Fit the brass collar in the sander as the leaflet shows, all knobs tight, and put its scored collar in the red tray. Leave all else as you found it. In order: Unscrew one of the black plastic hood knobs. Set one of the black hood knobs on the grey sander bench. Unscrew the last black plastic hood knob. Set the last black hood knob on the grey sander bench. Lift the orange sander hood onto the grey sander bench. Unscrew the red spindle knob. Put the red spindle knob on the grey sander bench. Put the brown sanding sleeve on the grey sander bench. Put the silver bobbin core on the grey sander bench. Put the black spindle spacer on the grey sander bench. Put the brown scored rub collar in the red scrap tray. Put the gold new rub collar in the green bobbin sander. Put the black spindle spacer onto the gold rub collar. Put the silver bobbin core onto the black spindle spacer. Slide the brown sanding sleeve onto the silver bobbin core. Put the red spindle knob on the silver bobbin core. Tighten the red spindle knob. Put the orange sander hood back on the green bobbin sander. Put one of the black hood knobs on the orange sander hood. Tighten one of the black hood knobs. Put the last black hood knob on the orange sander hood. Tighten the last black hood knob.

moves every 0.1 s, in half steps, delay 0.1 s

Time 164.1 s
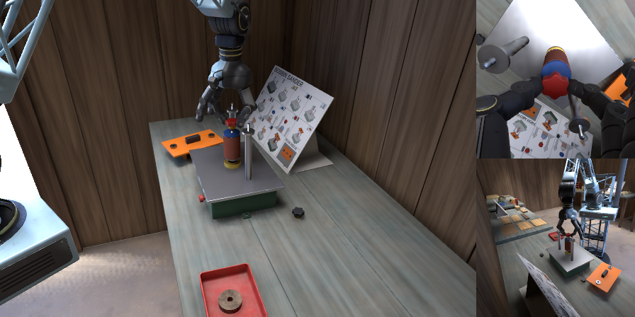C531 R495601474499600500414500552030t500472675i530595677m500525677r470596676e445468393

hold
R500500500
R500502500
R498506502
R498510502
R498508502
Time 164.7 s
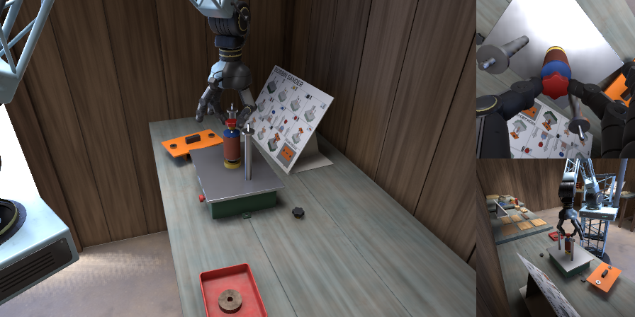C531 R495602474500600500414500552030t500472675i530595677m500525677r470596676e445469393

R500506500
R498506500
hold
hold
hold
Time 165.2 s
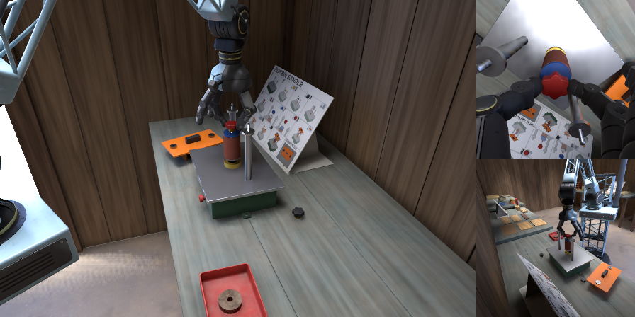C531 R495603474500600500414500552032t500471675i530595677m500526678r470595676e445469394

Rt500513496m500481493r500499500
Rt500504499m500493498
R500504502t500499500m500500501r500501500
Rm500501500r500501500
Rt500499500
Rm500501499
Rt500497500m500503500
Rt500493500i500510495m500509500r500509495
Rt500489500i500517491m500509500r500517490
Rt500493500i500519489m500507500r500519489
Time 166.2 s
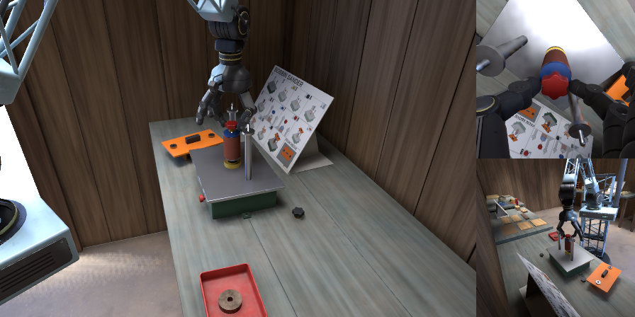C531 R495604474500600500414500552042t500466675i530599675m500532678r470599674e446469394

Rt500497500i500516489r500519487
Ri500512491r500513490
Ri500511491r500509493
Rr500505496
Rr500503498
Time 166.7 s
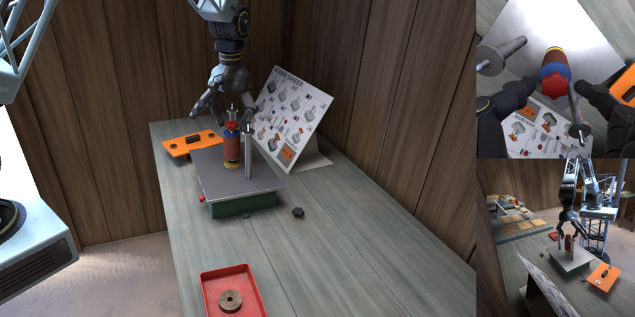C531 R495604474500600500414500552052t500461675i530621660m500536678r470623658e446469394

Ri500502498
hold
R498500500m500499500
R492498503m500498500
R482496503t500506499i500497503m500490498r500498502
R466498491t500502500i500501500m500499500r500500499
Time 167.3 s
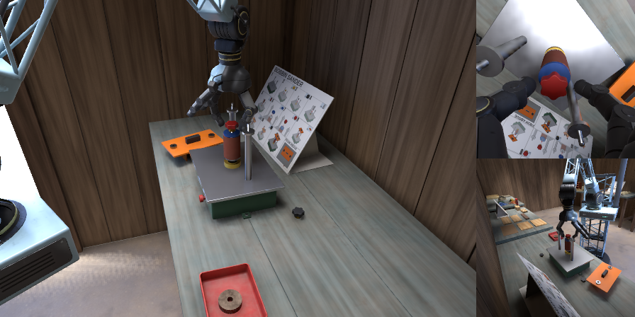C531 R494603475500600500414499552051t500461675i530624657m500535678r470624657e445469394

R453498481t500504500i500499501m500494499r500499500
R446498490t500512498i500496504m500488497r500496503
R449500510t500519496i500492507m500478494r500495504
R463502534t500504500i500503497m500506502r500505496
R481500549r500506495
